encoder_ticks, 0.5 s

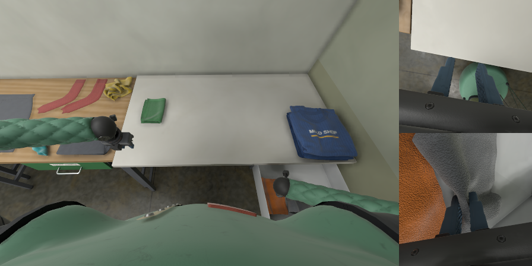R joints 1 65 -64 114 13 -86 66, 306 -507 738, 0 -57 -82, -1 -82 57, 12. L joints 72 74 -111 135 47 -64 73, 476 344 992, 17 0 -99, 0 -100 0, 32. Torso joints 931. Base. Head 0 58. Camera 127 0 1675, 53 0 -85, 0 -100 0
2058,2788,1320,3341,2199,1070,2802,12,2862,2890,783,3580,2579,1320,2873,32,931,0,0,2048,2048,2708

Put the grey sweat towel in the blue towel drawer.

2055,2773,1319,3315,2195,1094,2796,7,2862,2890,783,3579,2579,1320,2873,32,931,0,0,2048,2049,2708
